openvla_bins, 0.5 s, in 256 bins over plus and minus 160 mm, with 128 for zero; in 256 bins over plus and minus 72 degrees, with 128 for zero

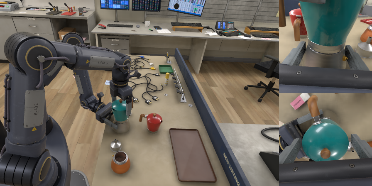R -86 62 789, -5 83 56, 64 46 -62, 104. L -92 141 844, 83 42 -36, -54 46 -71, 80. Base. Camera 638, 5 -82 -56

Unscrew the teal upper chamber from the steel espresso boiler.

129 107 114 125 186 168 241 128 128 128 128 128 128 165 128 128 128
